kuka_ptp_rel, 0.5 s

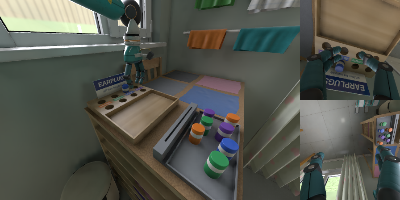R joints 118 74 -70 88 -64 114 137, 428 -270 465, 0 0 -100, 0 100 0, 126, tips 0 -75 146, 12 74 147, -12 74 147. L joints 75 88 -81 104 -86 70 -128, 417 411 112, 0 1 -100, -94 -35 0, 43, tips 0 31 146, 12 -29 146, -12 -29 147. Torso joints 481. Base. Head 46 31. Camera 171 64 279, 59 61 -52, 72 -70 0

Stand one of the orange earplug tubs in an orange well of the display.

R: PTP_REL {A1 0.09, A2 0.05, A3 0.05, A4 0.03, A5 0.02, A6 0.05, A7 0.04}
L: PTP_REL {A1 5.03, A2 -9.65, A3 -0.92, A4 7.51, A5 -4.04, A6 2.69, A7 34.04}
L: GRIP(43.0)
